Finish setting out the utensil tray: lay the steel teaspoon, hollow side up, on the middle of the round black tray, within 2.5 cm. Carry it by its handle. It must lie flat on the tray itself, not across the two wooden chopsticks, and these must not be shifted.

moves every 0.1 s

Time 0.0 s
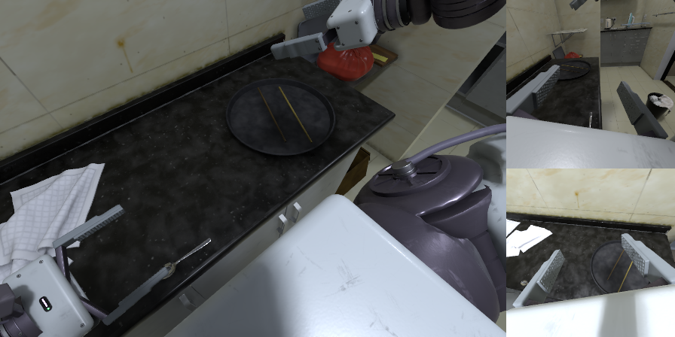C555 R517556363430550552552484584104e609496284 L461592283572507569564532430104e403615180

R500499499 L500499499
R499504498500498500500e505508505 L497499498
R497511496500496500500e513521511 L492498496
R492524492500492501500e516531520 L484497494
R486536488501488501500 L476495491
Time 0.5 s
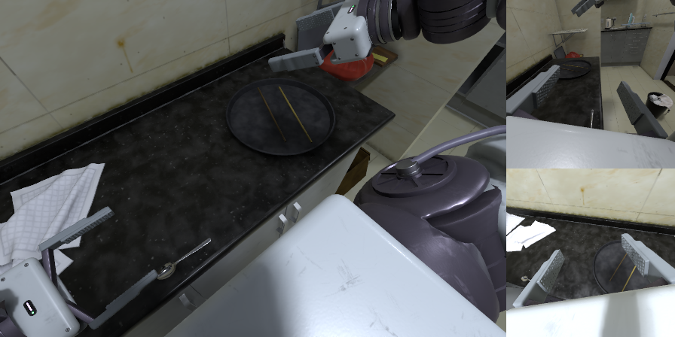C555 R515563361426549546544485588104e613503288 L456591282572507569564531430104e401613177

R480545483501485500500 L470493489
R476547480500483499494 L466492488
R474547477499483497500 L466493488
R474545475499483496485 L468494489
R473542472499483495500 L475494491
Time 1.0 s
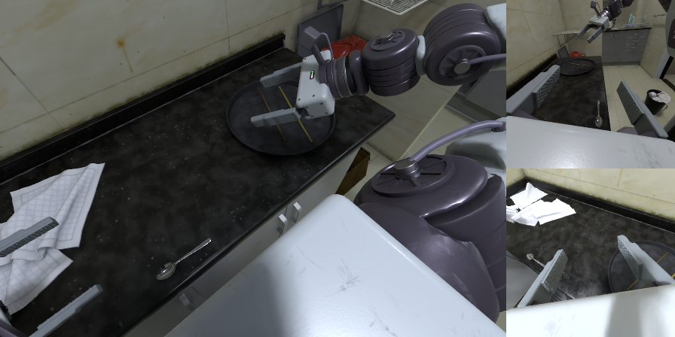C555 R502587350418552522515484598089e614521309 L439588276572507569564531430104e396602167

R472541471498484495490 L482495493
R471539469498484493500 L490497495
R472537468498483492488
R472534466498483491500
R473532465499484491487
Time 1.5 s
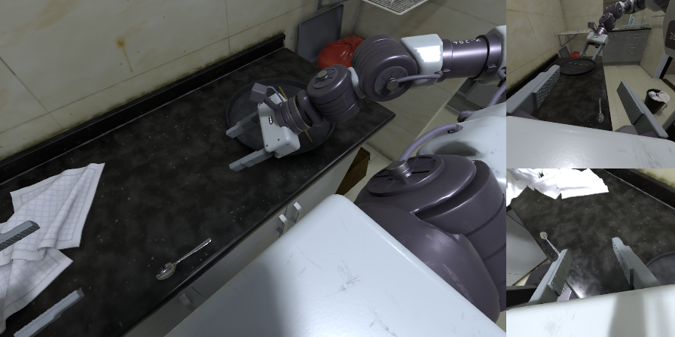C555 R487607333423563495484488598071e605545330 L435587275572507569564531430104e395599165

R474530464500485490500
R475528463500485488486
R476527462501485487500e433554535
R478526461502485487487e425540531
R479527460503486486500e418526529
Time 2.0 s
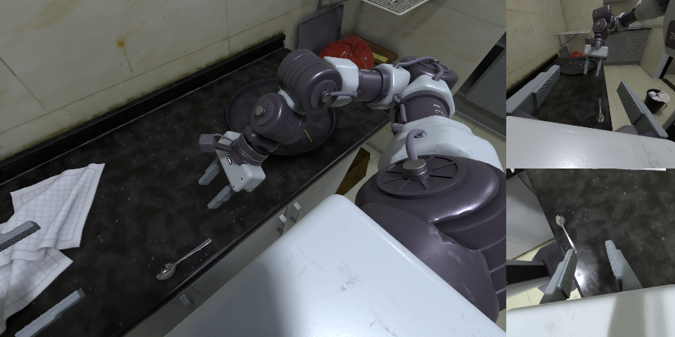C555 R474622314441578478456493590046e576574347 L436587275572507569564531430104e396599165

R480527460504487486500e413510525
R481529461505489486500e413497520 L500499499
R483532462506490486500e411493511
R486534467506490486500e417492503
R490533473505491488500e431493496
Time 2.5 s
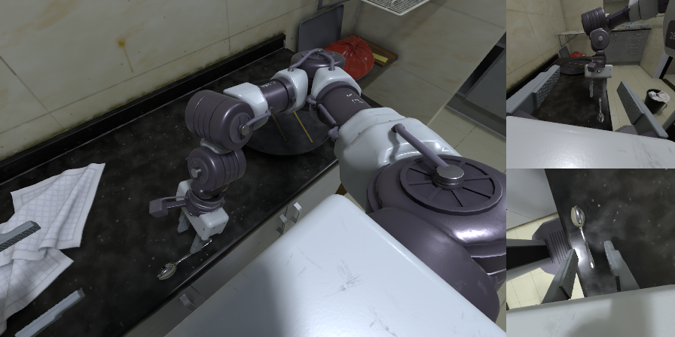C555 R465639296467591477438498579046e532575355 L436587275572507569564531430104e396599165

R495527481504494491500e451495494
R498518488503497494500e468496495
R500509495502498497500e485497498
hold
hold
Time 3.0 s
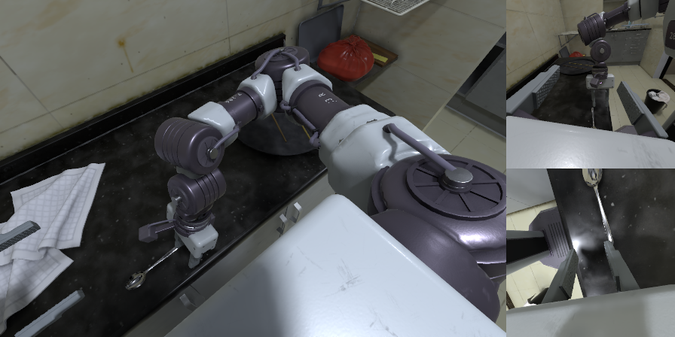C555 R464646291475595479434500576046e517573353 L436587275572507569564531430104e396599165

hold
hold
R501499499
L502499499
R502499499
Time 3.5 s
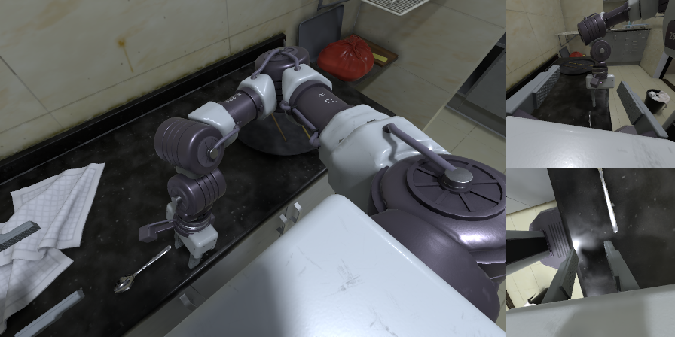C555 R464646291475595479434500576046e517573353 L436587274572507569564531430104e396599165

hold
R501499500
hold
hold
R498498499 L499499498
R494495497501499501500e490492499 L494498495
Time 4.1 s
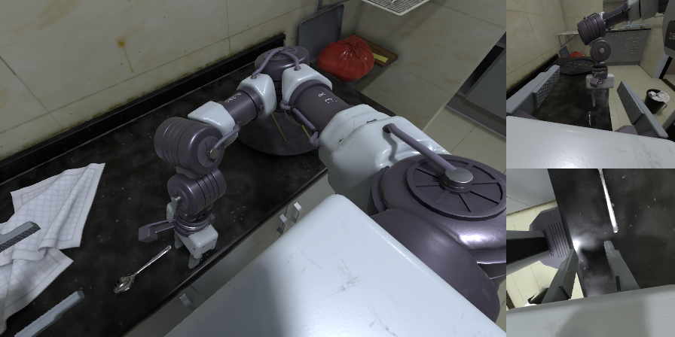C555 R463645291475595479434500576046e516573353 L436587274572507569564531430104e396599164

R486492495504498503500e478482499 L487497491
R478490493506497504500e465473494 L481496487
R471493491507496504500e459476489 L477495485
R468497491507496504500e460484484 L477495484
R470502491507496504500e463488483 L481496487
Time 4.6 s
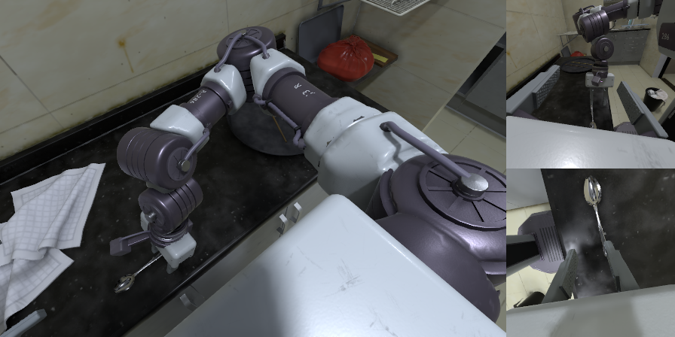C555 R451643288471595487431489571046e499563349 L425585268572507569564531430104e395592158

R474505493506496505500e471493483 L486497491
R481506495505497504500 L493497495
R488505497503499502500
R495502498502499501500
R499501499
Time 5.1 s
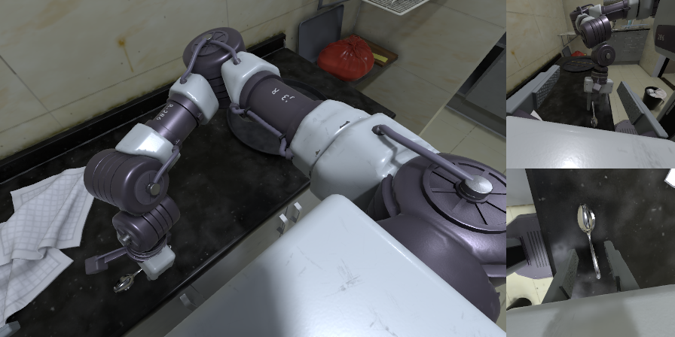C555 R442645285466594492428480567046e489561343 L421584265572507569564531430104e395589156

hold
hold
hold
L501499499
hold
R502499500
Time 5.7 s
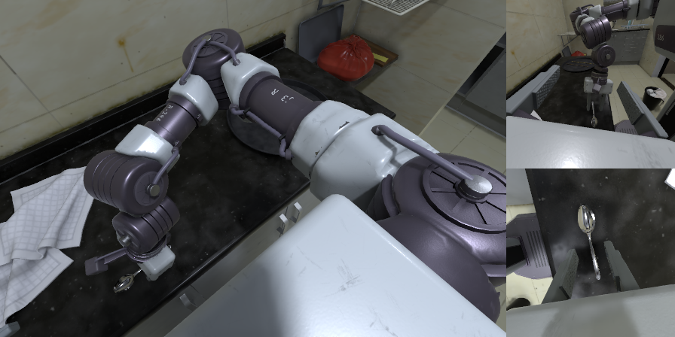C555 R442645285466594493428480567046e489562343 L421584265572507569564531430104e395589156

hold
hold
R501500500500501500472
R497503500500503501500
R494507500500504501500
R495509500
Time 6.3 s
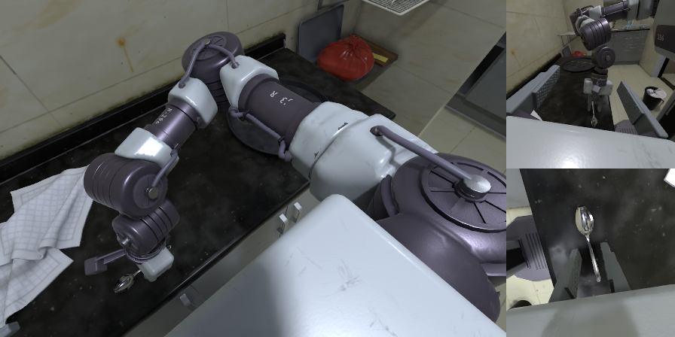C555 R440647285466594494431479569030e488563342 L421584265572507569564531430104e395589156

R499510500
R501508500
R501505500
R501502500
R501501500
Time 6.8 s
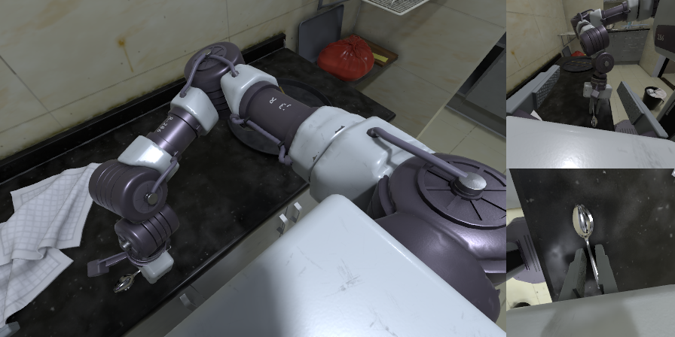C555 R440650285465594494431479569018e489566342 L421584265572507569564531430104e395589156

R501501500500500500489
hold
hold
hold
R502498499
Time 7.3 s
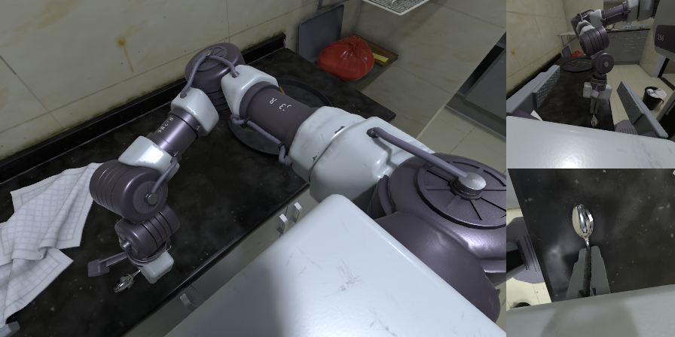C555 R440651286466594494431479569006e489567342 L421584265572507569564531430104e395589156

R502494499
R501489500
R501481500
R501476500
R502475501
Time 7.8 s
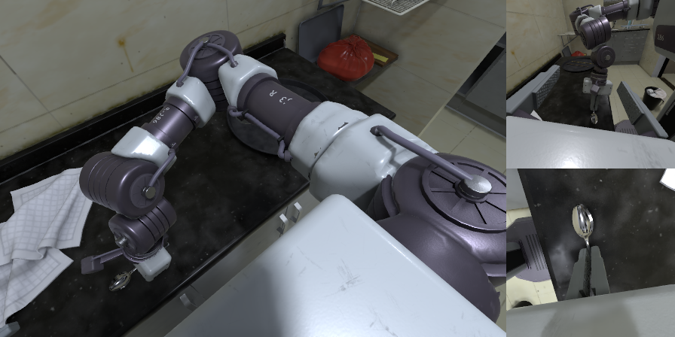C555 R440644285465594494431479569005e488561342 L421584265572507569564531430104e395589156

R503479503
R503487503
hold
hold
hold
hold
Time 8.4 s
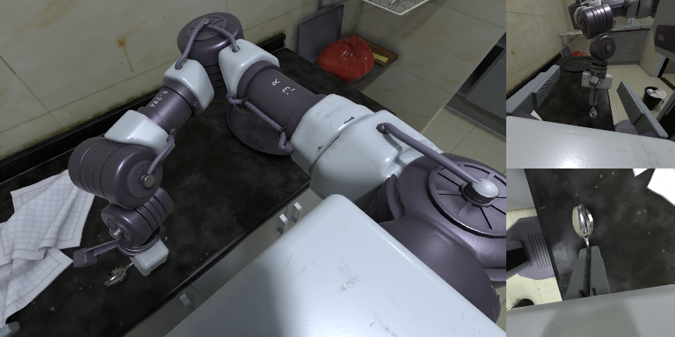C555 R440638286466594494431479569005e488556343 L421584265572507569564531430104e395589156

R506498507500504500500
R512497516499508500500
R520496528498512501500
R526496537498516501500
R529496541498518501500
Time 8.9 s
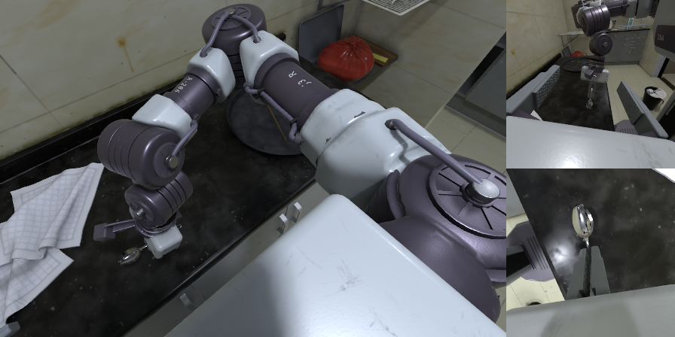C555 R447637297464593498444480580005e499555350 L421584265572507569564531430104e395589156

R530496541498519501500e546493521
R530496541498519500500
R529496541497519500500
R529497541497519501500
R530497542498519501500
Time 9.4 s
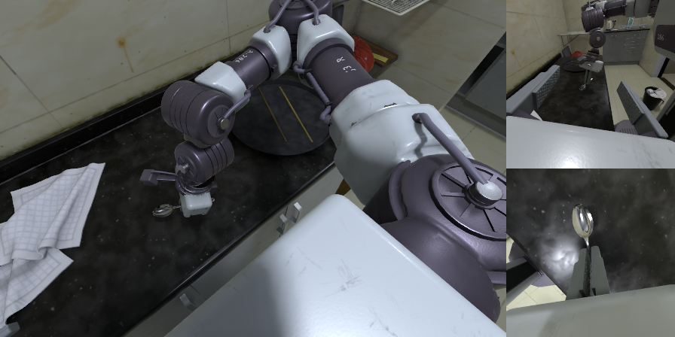C555 R462635319464593506474484595005e525552358 L421584265572507569564531430104e395589156

R530497542498519500500
R530497541498519500500
R530497541498519501500e550494499
R530497541498519501500e547495496
R529497541498519500500e542497495
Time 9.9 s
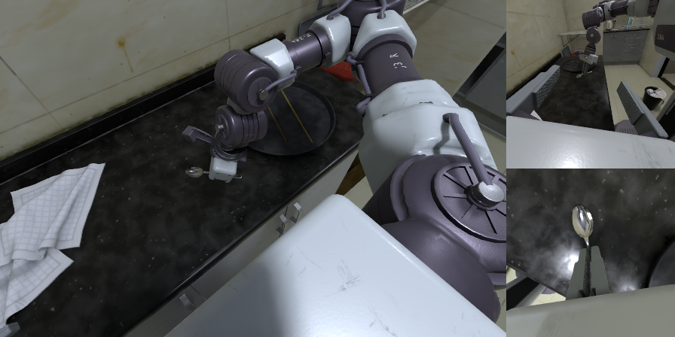C555 R477634340466593514508488599005e551551359 L421584265572507569564531430104e395589156

R530498541498519500500e540499492 Le499501502
R530498542498519501500e537499490
R530499540498519501500e533499491
R530496541498519501500
R531498540498518500500
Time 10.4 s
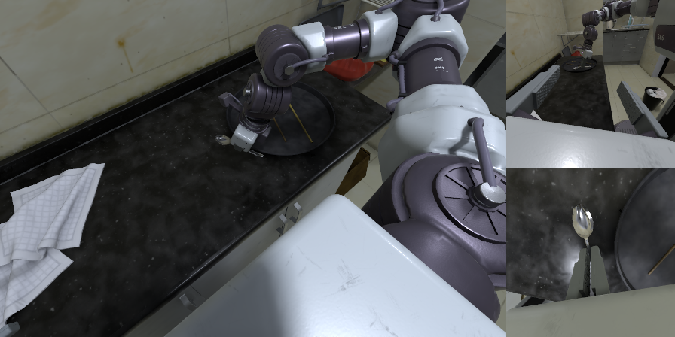C555 R492634362471594521542493591005e570550354 L421584265572507569564531430104e395590156

R530498541498519500500
R530499540498519500500
R530500540498519501500
R530500540498519501500
R530501540498519500500
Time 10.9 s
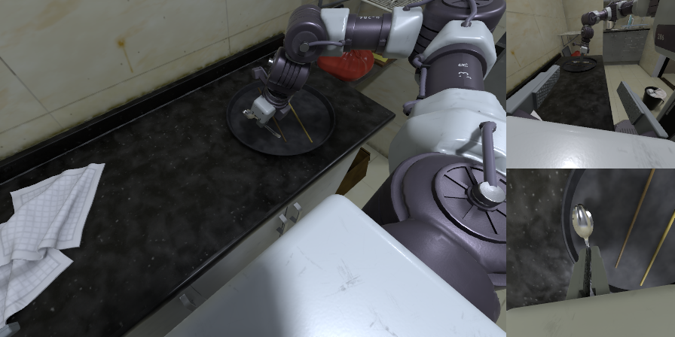C555 R508633384478594525570498572005e579550350 L421584265572507569564531430104e395590156

R530502539498519500500
R530504539498519500500
R530507539499519501500
R526516534499518501500e493502504
R522524528498518500500e488506505
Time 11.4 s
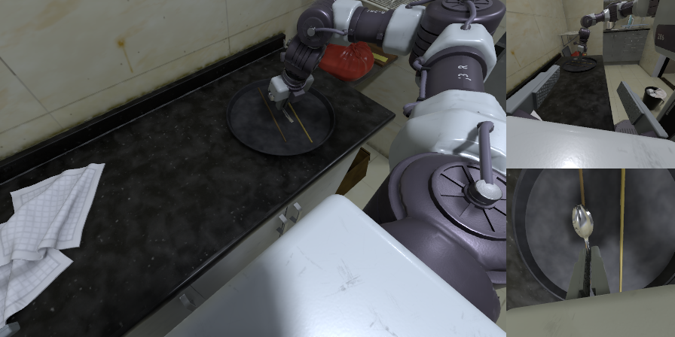C555 R523638404486595527590501544005e579551350 L421584265572507569564531430104e395590156

R512524516499514500500e487508506
R505521505500509500500
R501515499500504500500
R500512498500502500500
R499508499
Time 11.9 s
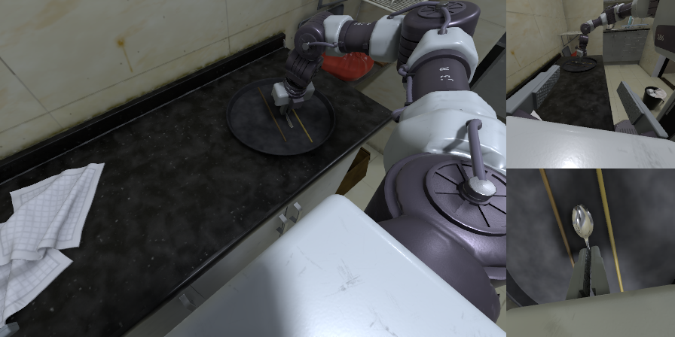C555 R526648408490596527595502530005e575555352 L421584265572507569564531430104e395589156

R500505500
R500502499
R500500499
hold
hold
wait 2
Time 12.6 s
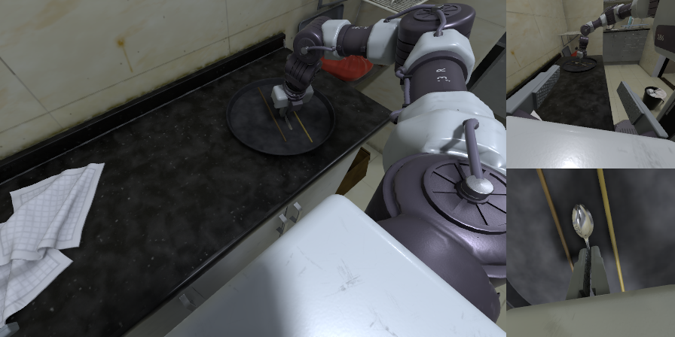C555 R526650408490596527595502530005e574555352 L421584265572507569564531430104e395589156

R499499498
hold
hold
hold
R500499499500500500510
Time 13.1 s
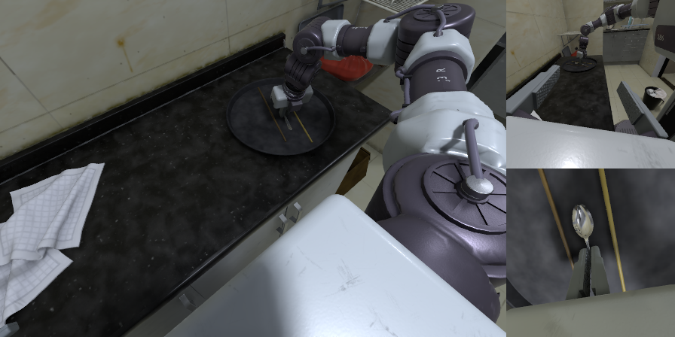C555 R526650408490596527595502530006e574555352 L421584265572507569564531430104e395589156

hold
hold
hold
R501496499
R501491499499500500500
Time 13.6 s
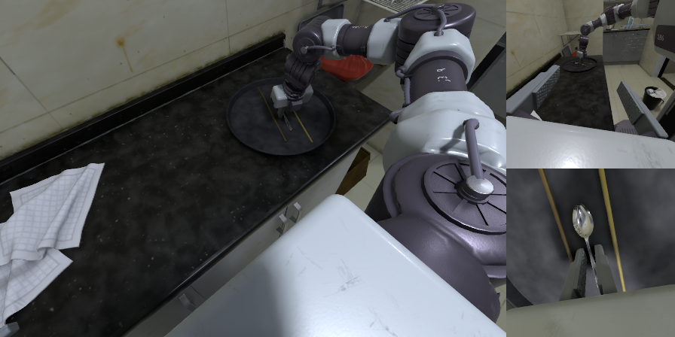C555 R526649408490596527595502530016e574555352 L421584265572507569564531430104e395589156

R501481497498500500503
R500470493497500500500
R501460488497500500540
R501455481496500499540
R502455477496500499540
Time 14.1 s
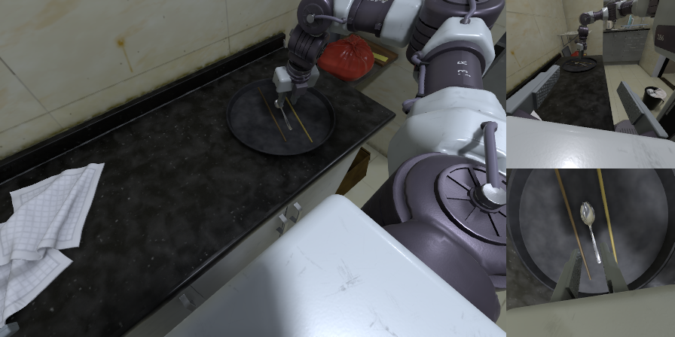C555 R526631402490597521595503530036e578549350 L421584265572507569564531430104e395589156

R502461476497500500534
R503471479497500500500e506487496
R502481485e502487498
R501490492
R501496496
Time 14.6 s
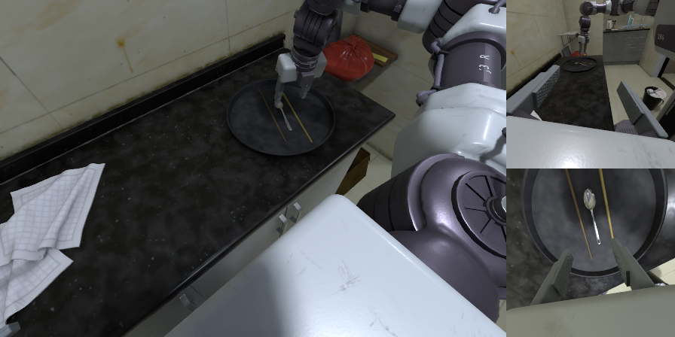C555 R527620395490598519595504530066e581544348 L421584265572507569564531430104e395590156

hold
hold
hold
hold
hold
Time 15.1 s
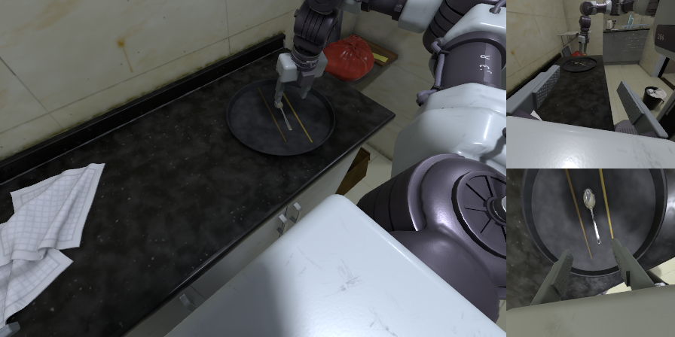C555 R527620395490598518595504530066e581544348 L421584265572507569564531430104e395590156

hold
hold
hold
hold
hold
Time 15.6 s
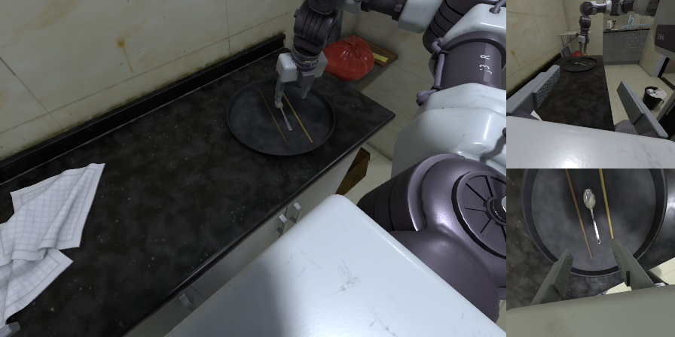C555 R527620395490598518595504530066e581544348 L421584265572507569564531430104e395590156

done
